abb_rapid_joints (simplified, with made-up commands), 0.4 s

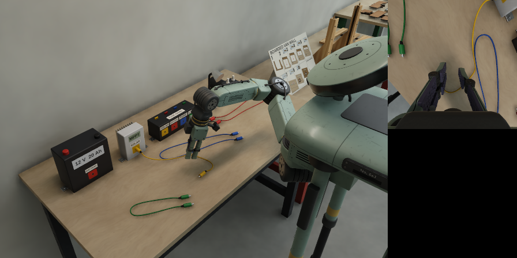R joints 48 103 -65 126 106 -91 25, 598 148 912, 17 16 -97, 84 -53 6, 27. Torso joints 551. Base. Camera -128 875 1767, 56 -58 -59, -72 -69 -1
MoveAbsJ [47.5,103.1,-65.4,125.7,106.4,-91.0,24.5], v10, fine, tool0;
g_MoveTo 27.0;
Set_torso [550.7];
Set_base [0.0,0.0,0.0];

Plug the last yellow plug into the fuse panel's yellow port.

MoveAbsJ [51.1,94.7,-63.5,131.7,111.5,-95.7,1.8], v200, fine, tool0;
